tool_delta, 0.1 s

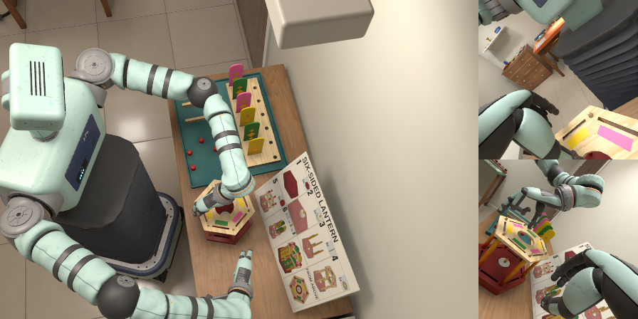R 30 1240 204, 5 95 32, 29 -32 90, 25, tips 13 21 104, 18 58 105, 3 59 105. L -79 1252 368, 0 100 2, 90 -1 44, 48, tips 13 3 104, 12 -79 106, 5 -36 63. Base. Camera 1439, 1 92 39, 100 -2 0

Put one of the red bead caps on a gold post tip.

R500500500500500500501t500500500i500500500m500500500 L509513473501500483486t500488500i500508499m500500500 B500500500
